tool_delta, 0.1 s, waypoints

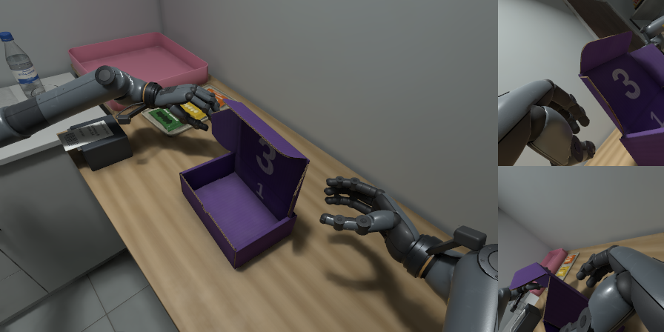R 172 368 295, -94 16 31, 33 13 94, 67, tips 17 5 124, 27 88 125, 6 89 125, -16 89 121. L -72 418 573, 75 65 -12, -64 76 9, 21, tips 17 -28 123, 25 -66 125, 6 -65 125, -14 -66 121. Base. Camera 551, 5 70 71, 100 -8 0

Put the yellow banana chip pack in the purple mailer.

R500500500500500500499t500500500i500500500m500500500r500500500 L478535459487492481517t500510500i501490500m500489500r499491500 B500500500
